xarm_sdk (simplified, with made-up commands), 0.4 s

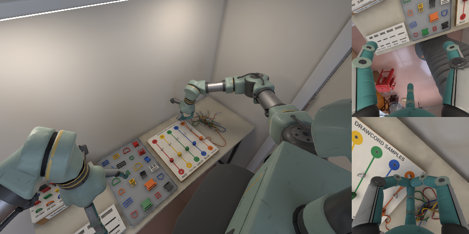R 540 -393 821, 20 9 -98, -7 -99 -11, 0, tips 0 -9 133, 8 4 131, -4 3 133. L 405 171 1070, 0 0 -100, 0 -100 0, 142, tips 0 82 147, 71 -41 147, -71 -41 147. Base. Camera 159 149 1537, 43 -54 -73, -78 -62 -1
right.set_servo_cartesian([540.0, -393.3, 820.8, -173.8, -10.9, -5.3])
right.set_gripper_position(0)
right.move_thumb(0.0, -9.4, 132.8)
right.move_index(8.3, 3.6, 131.4)
right.move_middle(-4.0, 3.1, 132.7)
left.set_servo_cartesian([404.9, 171.0, 1070.4, -179.9, 0.1, 0.0])
left.set_gripper_position(850)
left.move_thumb(0.0, 82.0, 146.6)
left.move_index(71.1, -41.1, 146.5)
left.move_middle(-71.1, -41.0, 146.5)
base.move(0.0, 0.0, 0.0)

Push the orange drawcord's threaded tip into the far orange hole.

right.set_servo_cartesian([536.0, -397.7, 814.5, -173.7, -10.9, -5.3])
right.move_thumb(0.0, -6.8, 130.9)
right.move_index(4.9, 2.6, 129.4)
right.move_middle(0.7, 0.0, 129.3)
left.set_servo_cartesian([404.7, 170.7, 1070.5, -179.9, 0.2, 0.0])
base.move(-0.1, -0.1, 0.0)
